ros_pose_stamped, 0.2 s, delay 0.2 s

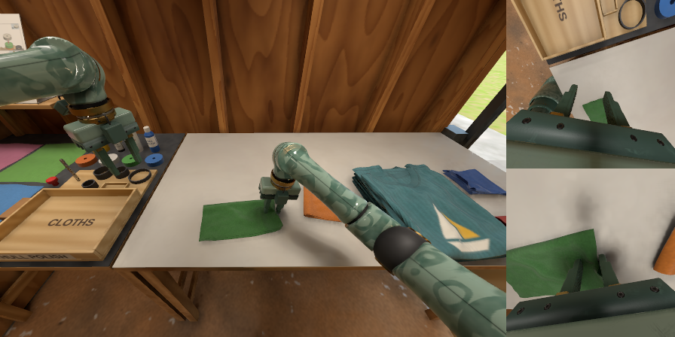R 539 -64 836, -1 15 -99, 9 -99 -15, 31. L 526 314 1037, 0 0 -100, 87 -50 0, 48. Base. Head 0 40. Camera 178 -2 1312, 77 0 -64, 0 -100 0
right_pose: {position: {x: 0.5394, y: -0.0636, z: 0.8355}, orientation: {x: -0.996, y: -0.046, z: 0.004, w: 0.073}}
right_gripper: {position: 0.0306}
left_pose: {position: {x: 0.5259, y: 0.3137, z: 1.0366}, orientation: {x: -0.866, y: -0.501, z: -0.003, w: 0.001}}
left_gripper: {position: 0.0480}
base: {forward: 0.0000, left: 0.0000, turn_left: 0.000}
head: {pan: -0.001, tilt: 0.701}

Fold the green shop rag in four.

right_pose: {position: {x: 0.5390, y: -0.0535, z: 0.8282}, orientation: {x: -0.992, y: -0.048, z: 0.006, w: 0.115}}
right_gripper: {position: 0.0170}
left_pose: {position: {x: 0.5278, y: 0.3152, z: 1.0354}, orientation: {x: -0.866, y: -0.501, z: -0.002, w: 0.001}}
base: {forward: 0.0000, left: 0.0001, turn_left: 0.000}
